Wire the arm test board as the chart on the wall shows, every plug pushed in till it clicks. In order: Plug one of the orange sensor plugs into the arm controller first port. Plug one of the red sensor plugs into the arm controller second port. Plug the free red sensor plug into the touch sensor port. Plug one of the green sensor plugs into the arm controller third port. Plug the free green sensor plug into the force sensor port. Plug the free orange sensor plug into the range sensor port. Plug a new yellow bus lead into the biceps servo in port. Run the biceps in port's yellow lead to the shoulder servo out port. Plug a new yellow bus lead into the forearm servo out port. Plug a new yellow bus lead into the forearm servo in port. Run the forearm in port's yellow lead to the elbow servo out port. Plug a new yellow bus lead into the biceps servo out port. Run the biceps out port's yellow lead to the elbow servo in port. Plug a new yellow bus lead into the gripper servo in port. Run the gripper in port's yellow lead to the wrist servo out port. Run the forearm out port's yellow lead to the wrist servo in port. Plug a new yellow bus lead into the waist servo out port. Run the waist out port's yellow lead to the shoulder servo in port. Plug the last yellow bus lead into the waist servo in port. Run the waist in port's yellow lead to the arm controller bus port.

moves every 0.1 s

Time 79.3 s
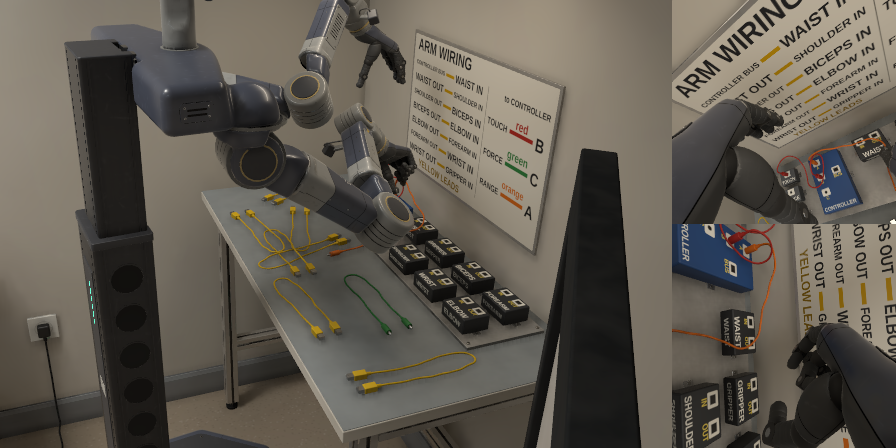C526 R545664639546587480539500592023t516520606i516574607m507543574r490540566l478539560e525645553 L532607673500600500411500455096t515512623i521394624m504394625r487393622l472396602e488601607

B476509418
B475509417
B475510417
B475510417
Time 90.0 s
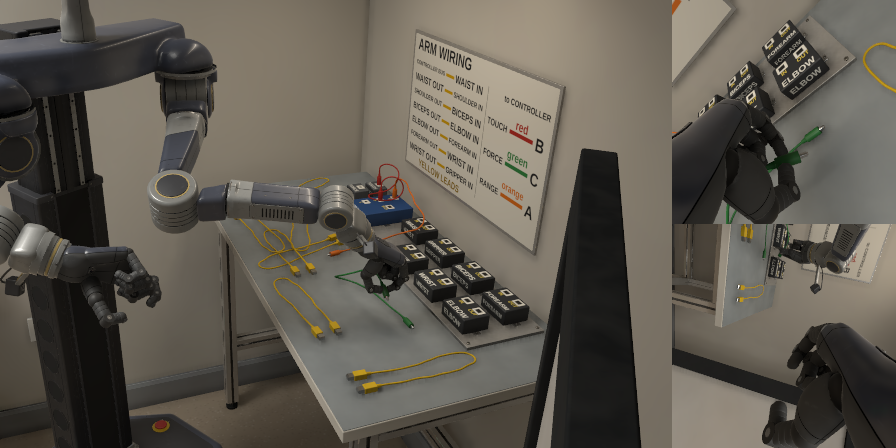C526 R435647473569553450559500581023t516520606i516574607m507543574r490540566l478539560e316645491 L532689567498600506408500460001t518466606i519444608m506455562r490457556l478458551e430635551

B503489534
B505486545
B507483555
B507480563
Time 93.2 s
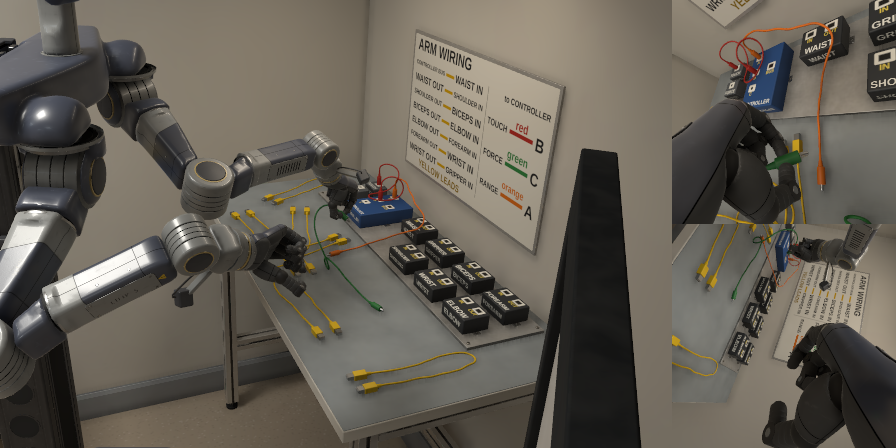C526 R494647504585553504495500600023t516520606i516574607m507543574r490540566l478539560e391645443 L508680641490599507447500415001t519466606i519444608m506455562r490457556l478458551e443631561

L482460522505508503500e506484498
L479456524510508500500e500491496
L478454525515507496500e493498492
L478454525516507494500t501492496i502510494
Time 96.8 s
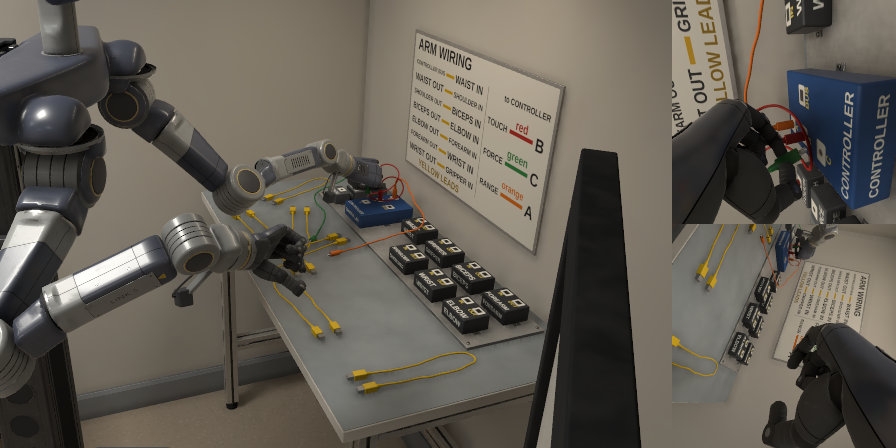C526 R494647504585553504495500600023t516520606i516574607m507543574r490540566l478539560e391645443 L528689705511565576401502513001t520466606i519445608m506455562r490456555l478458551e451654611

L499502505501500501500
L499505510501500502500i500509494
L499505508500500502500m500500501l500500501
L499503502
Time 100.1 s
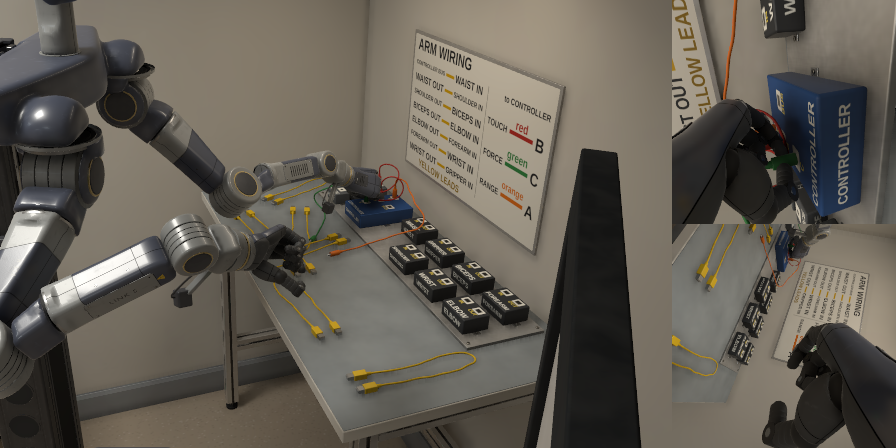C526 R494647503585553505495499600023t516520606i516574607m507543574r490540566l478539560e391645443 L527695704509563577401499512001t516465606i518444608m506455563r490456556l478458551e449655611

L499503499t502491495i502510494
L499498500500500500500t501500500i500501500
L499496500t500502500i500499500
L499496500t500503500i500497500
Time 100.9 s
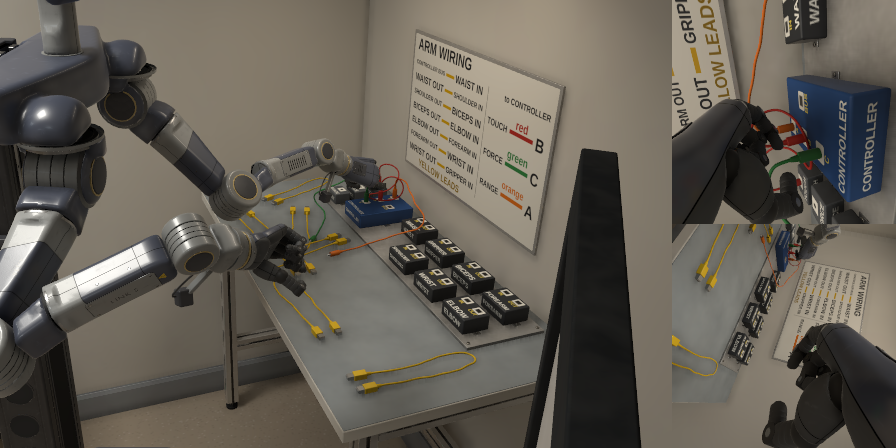C526 R494647504585553504495500600023t516520606i516574607m507543574r490540566l478539560e391645443 L525685701510565576401499514019t516477607i517430608m506456567r490458560l478460553e449655607

L480460490491508502500t500505500m500501507r500503504l501502505e506493499
L474457490486513503500t500501499m500500505r500501504l500500503e511487509
L469460491484516503500r500502504l500500503e515482518
L468466492484516504500i500501500r500500502l500500502e516479524
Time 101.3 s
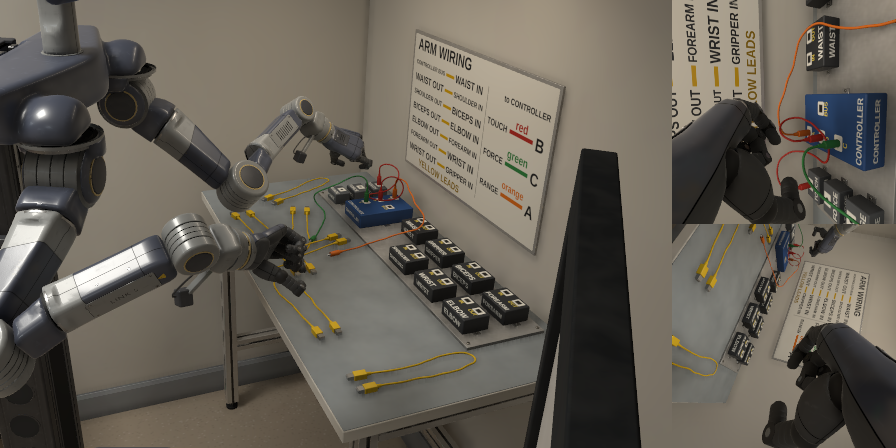C526 R494647504585553504495500600023t516520606i516574607m507543574r490540566l478539560e391645443 L514669695521578559406500534023t516479606i516426608m506457573r490460564l478460557e453650609

L469474493486514505500m500500501r500500502e513481524
L472481493488511504500
L482489495493506503500l501500501
hold
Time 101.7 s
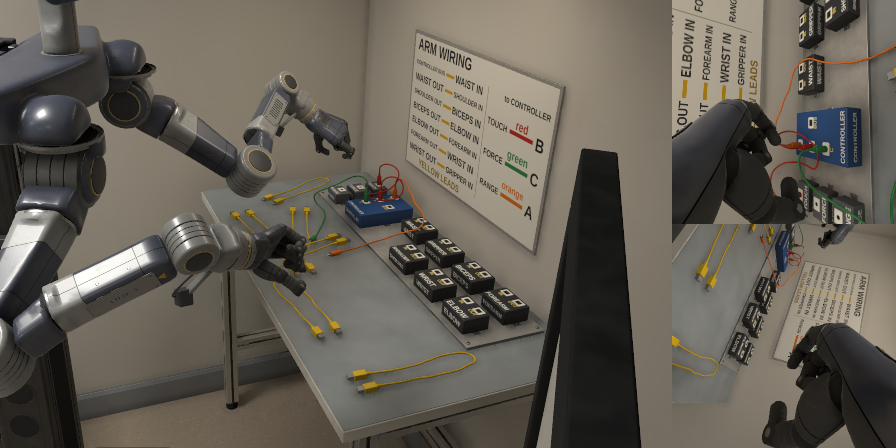C526 R494647504585553504495500600023t516520606i516574607m507543574r490540566l478539560e391645443 L505662692523586545411500546023t516479606i516427608m506457574r490460566l479460559e457645617

hold
L499500500499500500500l500501501
hold
L499500501e493510506
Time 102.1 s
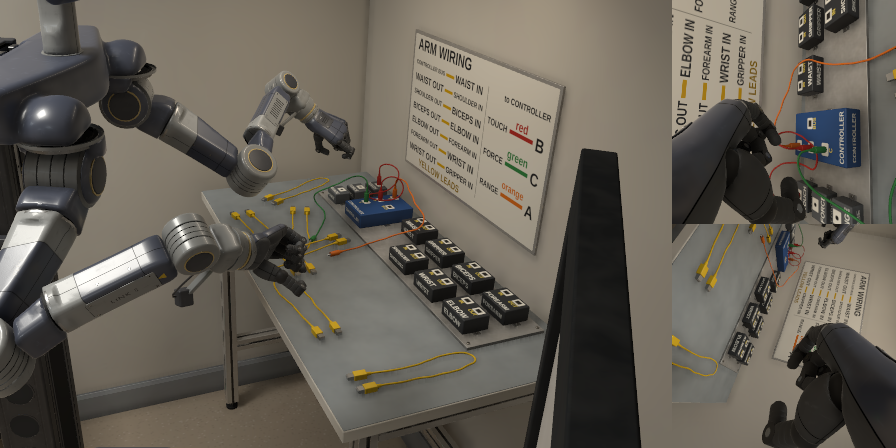C526 R494647504585553504495500600023t516520606i516574607m507543574r490540566l478539560e391645443 L505662692523587545411500546023t516479606i516427608m506457574r490460566l479461560e457644617

Le485519513
Le481522515
Le481520516
Le481518516
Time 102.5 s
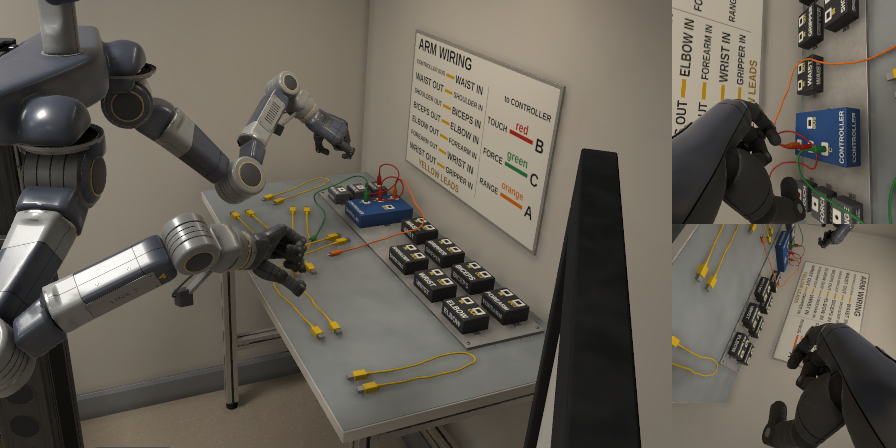C526 R494647504585553504495500600023t516520606i516574607m507543574r490540566l478539560e391645443 L505662693523587545411500546023t516479606i516427608m506457574r490460566l479461560e450653623

L499499500e480515517
Le480513517
Le480512517
Le481510517
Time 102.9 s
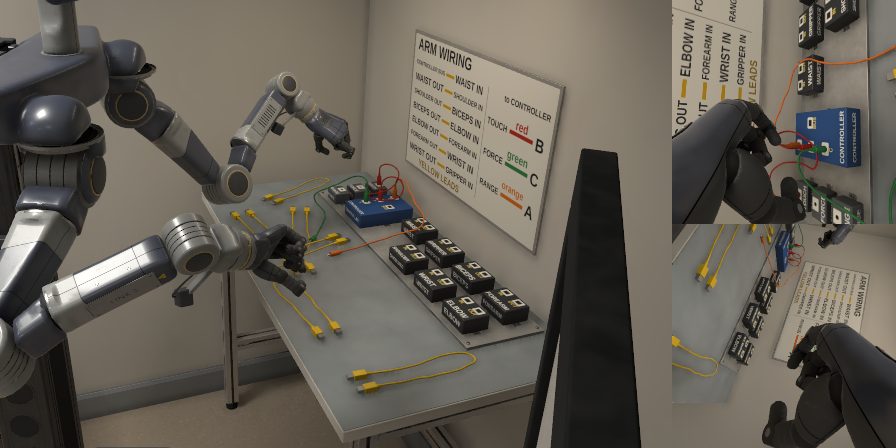C526 R494647504585553504495500600023t516520606i516574607m507543574r490540566l478539560e391645443 L505662692523587545411500546023t516479606i516427608m506457574r490460566l479461560e441659631

Le481508517
Le481507518
Le481506518
Le481504518
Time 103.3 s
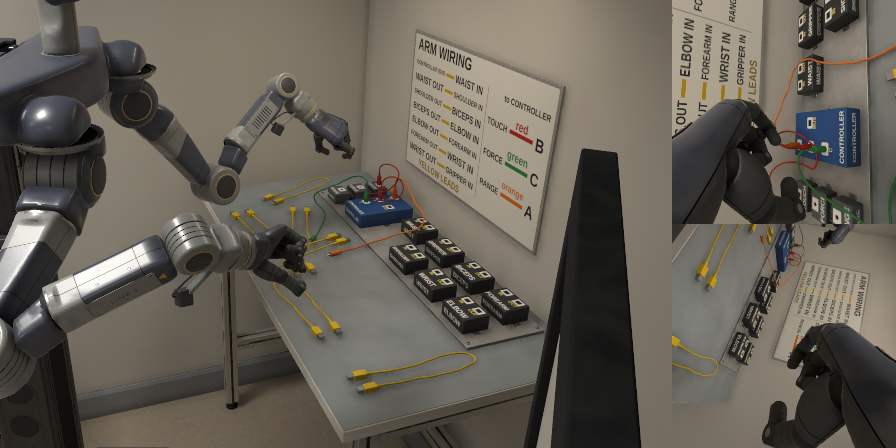C526 R494647504585553504495500600023t516520606i516574607m507543574r490540566l478539560e391645443 L505662692523587545411500546023t516479606i516427608m506457574r490460566l479461560e433662639

Le482502517
hold
hold
hold
B500501500
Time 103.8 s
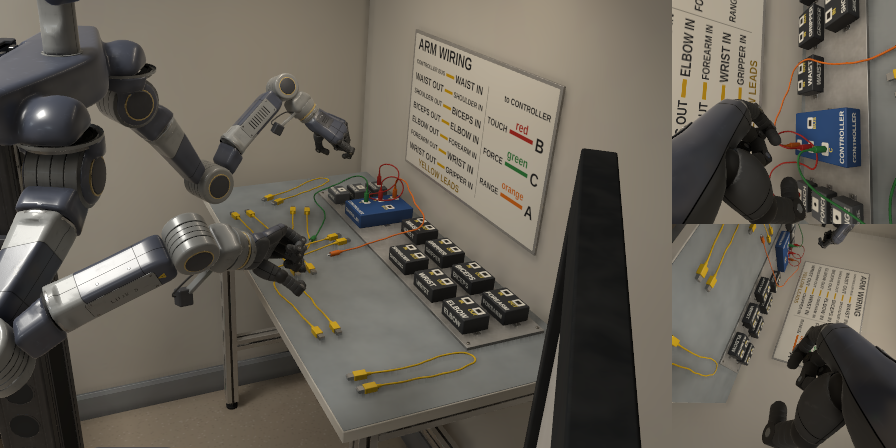C526 R494647504585553504495500600023t516520606i516574607m507543574r490540566l478539560e391645443 L505662692523587544411500546023t516479606i516427608m506457574r490460566l479461560e429663643

B501510500
B502525500
B503539501
B504548501
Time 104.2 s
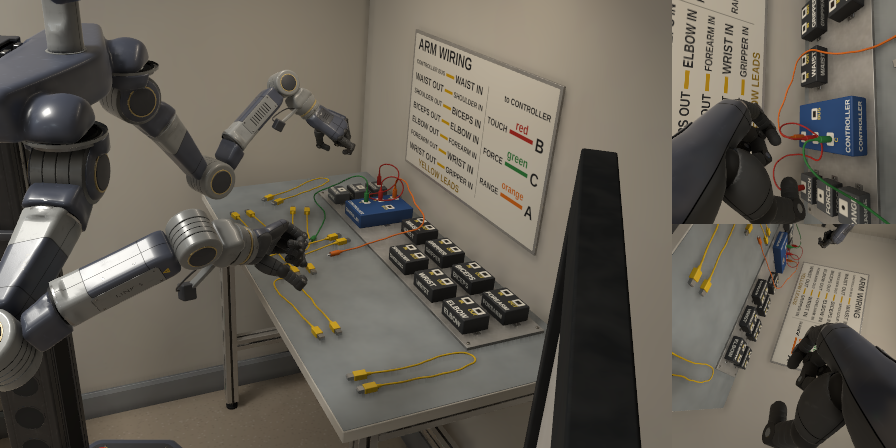C526 R495647512585553505495499600023t516520606i516574607m507543574r490540566l478539560e392645453 L505661701523586545411500546023t516479606i516427608m506457574r490460566l479461560e429663653

B504550501
B503546501
B502536501
B502522500
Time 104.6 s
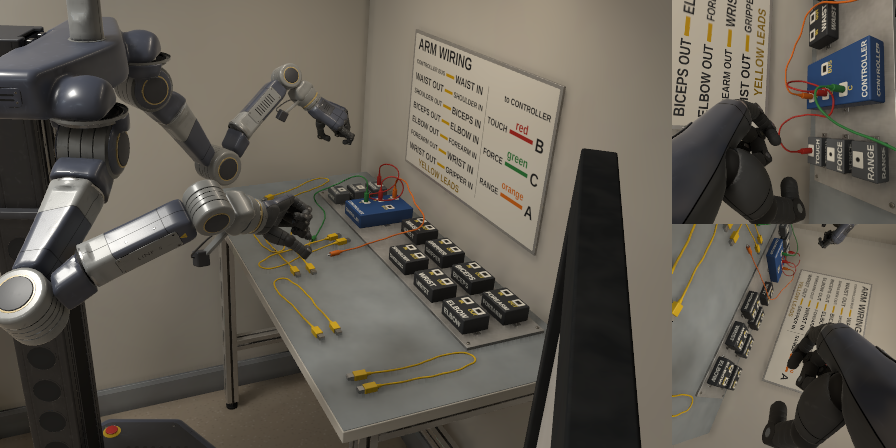C526 R495646536585553504495500600023t516520606i516574607m507543574r490540566l478539560e392645473 L505663724523587544411500545023t516479606i516427608m506457574r490460566l479461560e429663673

hold
hold
L499498497
hold
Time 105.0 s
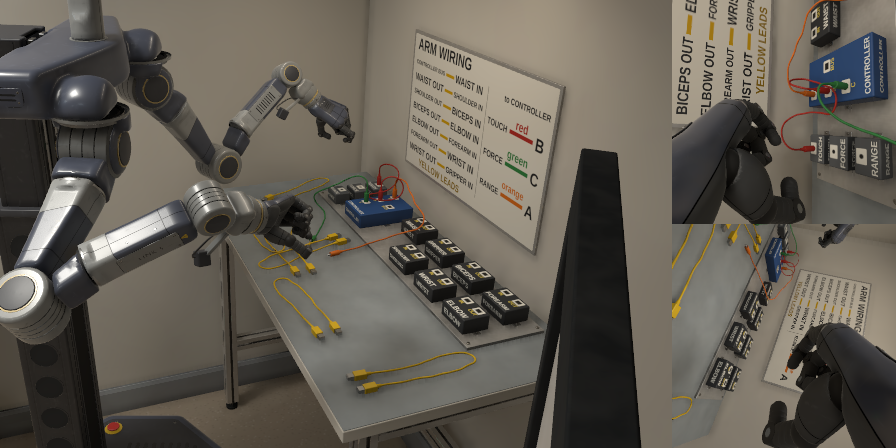C526 R496647535585553505495499600023t516520606i516574607m507543574r490540566l478539560e392645475 L505662724523587545411500546023t516479606i516427608m506457574r490460566l479461560e429663675

hold
hold
hold
hold
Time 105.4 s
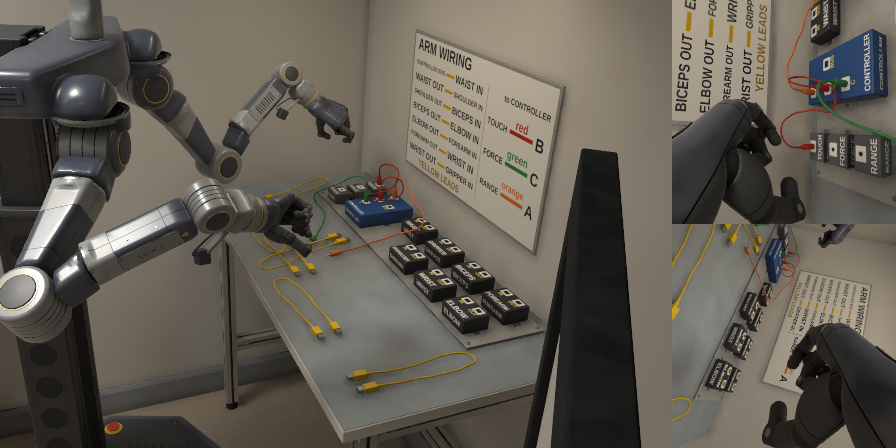C526 R495647536585553505495500600023t516520606i516574607m507543574r490540566l478539560e392645475 L505662725523587544411500546023t516479606i516427608m506457574r490460566l479461560e429663675

hold
hold
L498500494494499502500
L497501487488497504500
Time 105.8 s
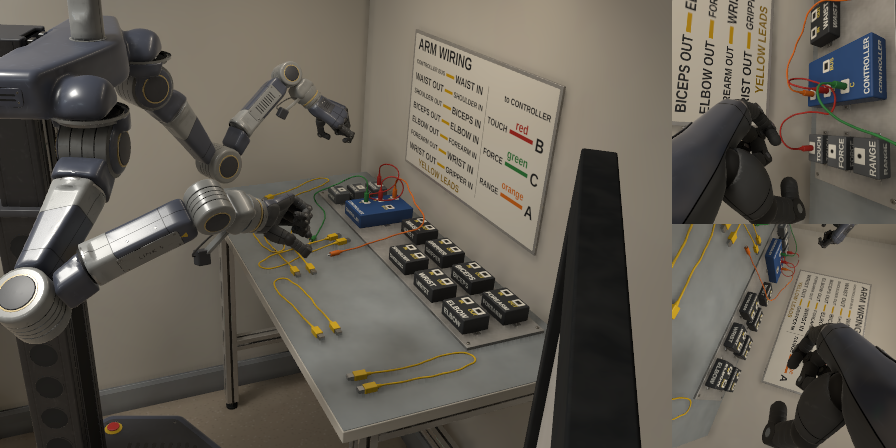C526 R495647536585553505495500600023t516520606i516574607m507543574r490540566l478539560e392645475 L505662723521588541411500545023t516479606i516427608m506457574r490460566l479461560e430662676

L495505477484496505500
L493510468481496505500
L491515460479496505500
L490520455478496505500
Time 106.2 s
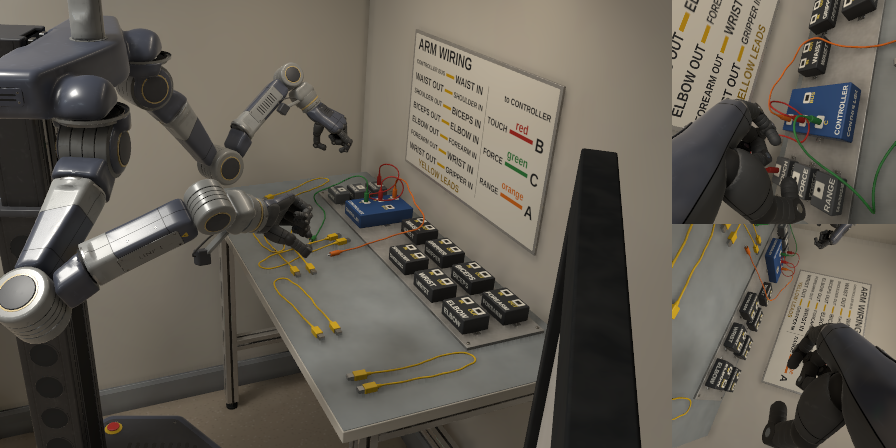C526 R496647536585553505495500600023t516520606i516574607m507543574r490540566l478539560e392645475 L502667709512598516408505539023t516479606i516427608m506457574r490460566l479461560e430664672

L490524452478497505500
L490527452479497505500
L490530453480497504500
L489532456480497503500
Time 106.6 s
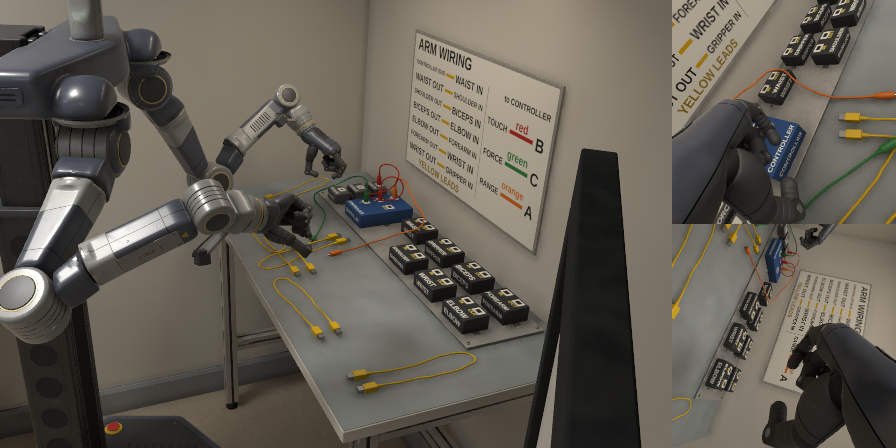C526 R495647536585553505495500600023t516520606i516574607m507543574r490540566l478539560e392645475 L497679687504599485406509532023t516479606i516427608m506457574r490460566l479461560e424671662

L490533461483498503500
L492534466486498502500
L494534473489499501500
L495532480493499501500
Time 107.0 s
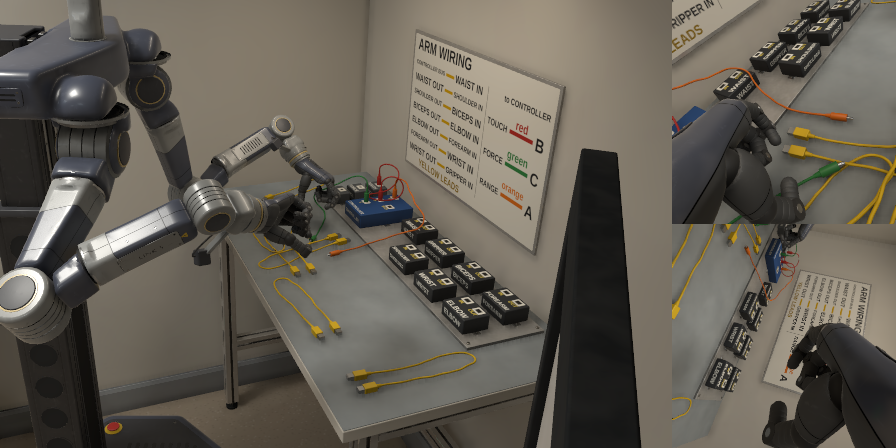C526 R495647536585553505495500600023t516520606i516574607m507543574r490540566l478539560e392645475 L493694671501593464404512527023t516479606i516427608m506457574r490460566l479461560e414676653

L496528487
L497523494499500500500
L499513498
L499504500
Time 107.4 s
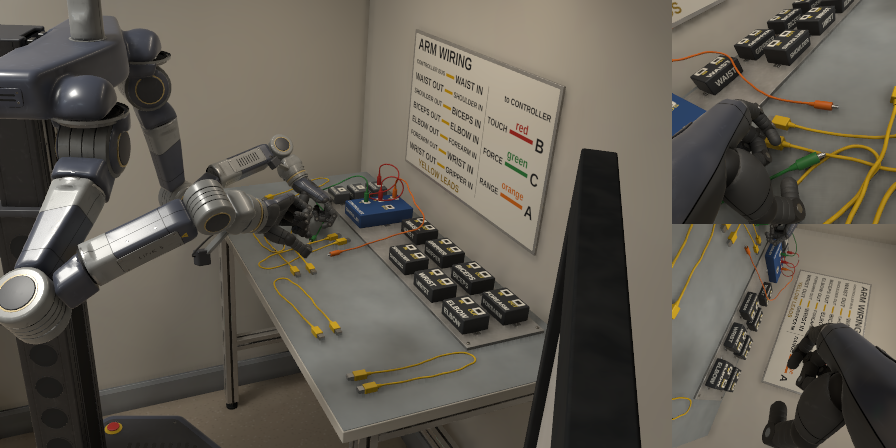C526 R495647536585553505495500600023t516520606i516574607m507543574r490540566l478539560e392645475 L492704667501592461404512526023t516479606i516427608m506457574r490460566l479461560e410678650

L499500500
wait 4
L499499501
hold
hold
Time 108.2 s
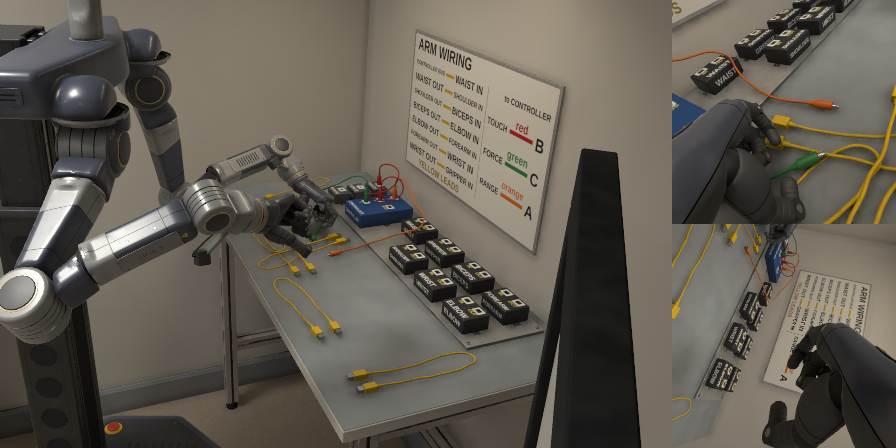C526 R495647536585553505495500600023t516520606i516574607m507543574r490540566l478539560e392645475 L492704667501592461404512526023t516479606i516427608m506457574r490460566l479461560e410678650

L500499500
hold
L501502501t501495500i501505500
L504507504
L505509505500499500500i501505500
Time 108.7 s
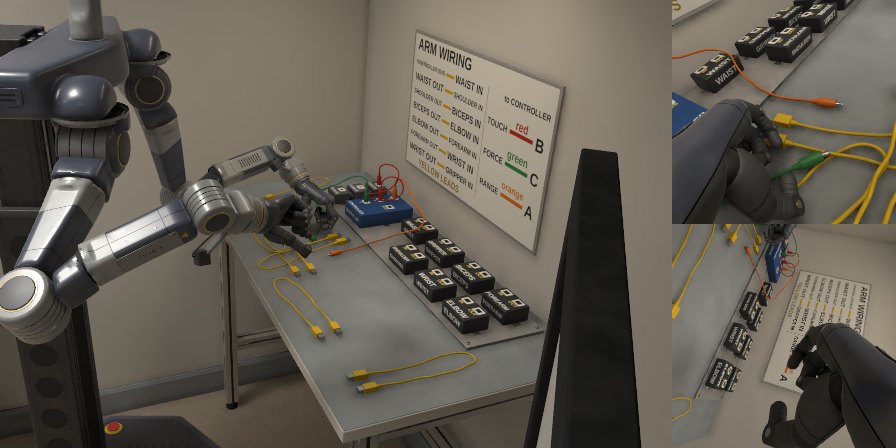C526 R495647536585553505495500600023t516520606i516574607m507543574r490540566l478539560e392645475 L494706668501592461404512526017t517475606i517431608m506457574r490460566l479461560e411678650

L503510503i500505500
L500510501500499499500t500499500i500505500
L498508499t500498500
L497504495t500497500
